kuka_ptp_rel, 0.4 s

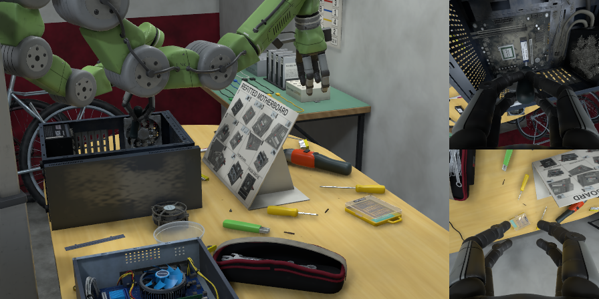R joints -1 31 42 54 118 153 55, 657 -177 380, 20 5 -98, 45 88 14, 43, tips 19 -30 147, 18 30 146, -18 30 147, -18 -30 147. L joints 19 -6 47 72 107 146 70, 453 392 200, -8 23 -97, -88 44 18, 0, tips 20 9 144, 18 -8 145, -18 -6 145, -18 12 145. Torso joints 798. Base. Camera -385 -1315 759, 53 78 -34, 82 -57 -2

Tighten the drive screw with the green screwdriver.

R: GRIP(43.1)
L: PTP_REL {A1 0.22, A2 0.31, A3 -1.70, A4 1.71, A5 -0.72, A6 0.45, A7 6.41}
L: GRIP(0.0)
